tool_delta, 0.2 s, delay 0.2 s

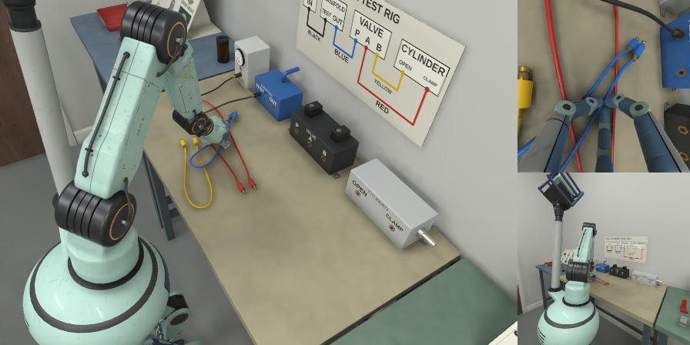R -98 907 1011, 30 78 55, 95 -30 -10, 6, tips 0 -10 146, 9 5 147, -10 8 147. Base. Camera 924, 2 73 68, 100 -2 0

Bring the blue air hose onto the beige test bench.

R489514487492498509494t500506500i492495500m502498500 B500500500
